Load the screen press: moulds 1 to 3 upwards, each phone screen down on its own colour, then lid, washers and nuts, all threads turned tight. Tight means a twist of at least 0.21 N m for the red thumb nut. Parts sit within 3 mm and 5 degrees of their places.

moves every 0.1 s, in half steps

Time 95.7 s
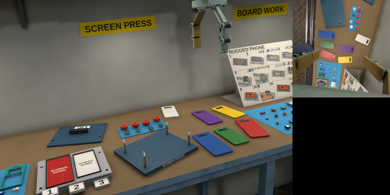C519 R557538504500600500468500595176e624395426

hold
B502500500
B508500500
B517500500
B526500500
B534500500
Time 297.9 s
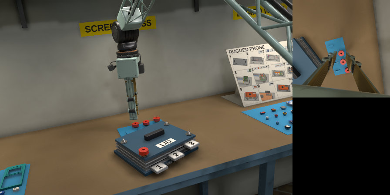C519 R476597507500600500507500600041e524451420

hold
R500512500
R500528500
R500542500
R500546500
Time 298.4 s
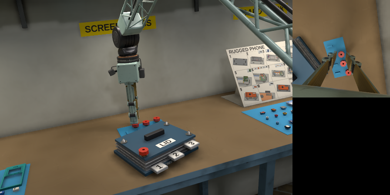C519 R476603507500600499507500600041e524453421

R500536500
R500524500
hold
R500504500
hold
R500500500500500500460
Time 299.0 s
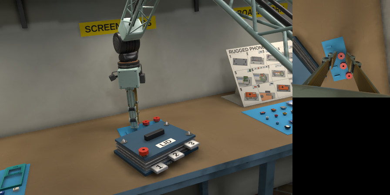C519 R476608508500600500507500600041e523455423

hold
hold
hold
hold
hold
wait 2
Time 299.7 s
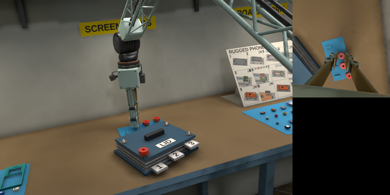C519 R476607507500600500507500600028e523455423

R500488500
R503474497500496500500
R510462490500484500500
R520462483500466500500
R534464472500444500500
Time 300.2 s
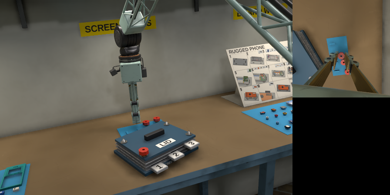C519 R478600505500600501490499600028e525450420

R544468462499428499500
R549468456499422499500
R549470456499420499500
R548472458499420499500
R547474456497418497500
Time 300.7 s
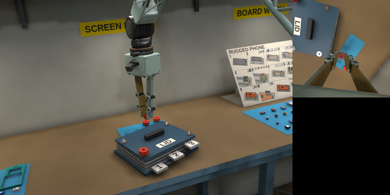C519 R491593494499600501428498569028e533437411

R547476456497418497500
R548478458497420497500
R549482459497420497500
R548486458497420497500
R542492460499428499500
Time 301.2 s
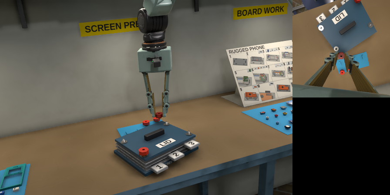C519 R503588483499600501400499504028e541427402

R535496467499438499500
R528502477499456499500
R517506486497472497500
R508508494499486499500
R503506497499494499500
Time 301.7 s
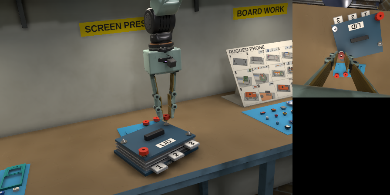C519 R508589478500600500403500475028e544424399

R501504499
hold
hold
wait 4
R500502500500504500500
R499504499500508500500
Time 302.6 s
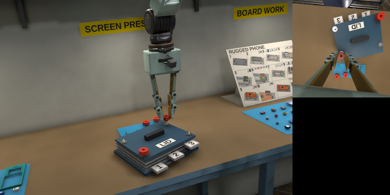C519 R508590478500600500403500475028e544424400

R499508499
R501510499
R501512499
R500510500
hold
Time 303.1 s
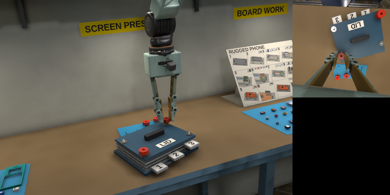C519 R508592478500600500402500478028e544425401

hold
hold
R500500500500534500508
R499500501500570500500
R499500501500588500500
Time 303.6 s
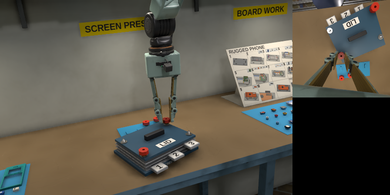C519 R508592478500600500400500502029e543426401

R499500501500586500500
R499500501500586500500
R499500501500588500500
R499500501501588499500
R499500501501586499500
